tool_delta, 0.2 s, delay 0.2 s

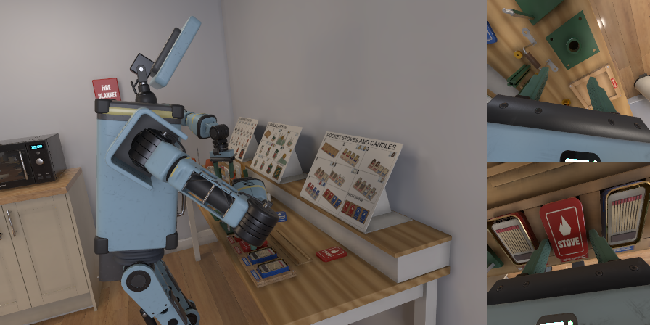R -35 549 1064, 0 100 0, 32 -1 -95, 68. L -134 398 1467, 0 100 -1, -90 0 44, 67. Base. Camera 1386, -2 23 97, 99 10 0

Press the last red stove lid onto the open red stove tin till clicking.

R536526470 L500500500 B500500500
